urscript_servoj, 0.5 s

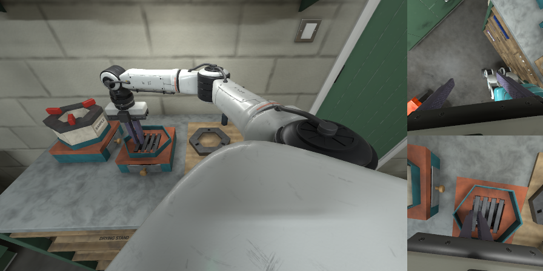R joints 83 46 -83 67 -95 90 81, 566 -363 909, 0 0 -100, -87 -49 0, 13. L joints -8 136 38 95 -40 105 -149, 348 311 1255, 0 0 -100, 0 -100 0, 128. Torso joints 370. Base. Head -62 41. Camera 110 -74 1347, 35 -66 -66, -88 -47 0
servoj([1.4556, 0.7998, -1.4569, 1.1654, -1.6580, 1.5707, 1.4193]) # right
rq_move(229) # right
servoj([-0.1312, 2.3761, 0.6592, 1.6550, -0.7004, 1.8293, -2.5997]) # left
rq_move(0) # left
set_torso([0.370])
set_base([0.000, 0.000, 0.0000])
set_head([-1.0826, 0.7214])

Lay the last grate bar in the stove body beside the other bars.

servoj([1.4541, 0.7990, -1.4569, 1.1631, -1.6583, 1.5692, 1.4182]) # right
rq_move(199) # right
set_base([0.000, 0.000, -0.0002])
